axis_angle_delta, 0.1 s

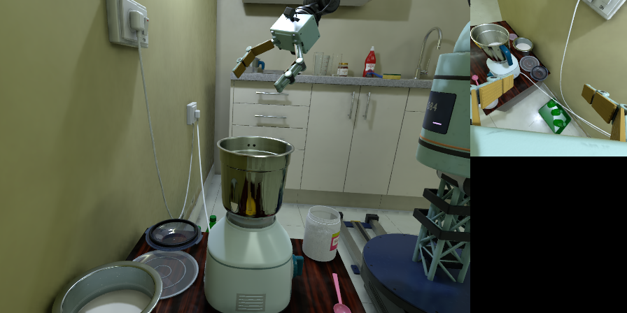R 701 34 440, 57 37 -73, 67 -72 16, 176. Camera 701 918 474, 5 -95 -29, -100 -7 4

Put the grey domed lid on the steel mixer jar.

position: 2.0 1.8 -4.4; rotation: 0.90 -0.32 0.30 4.9; gripper: 17.6
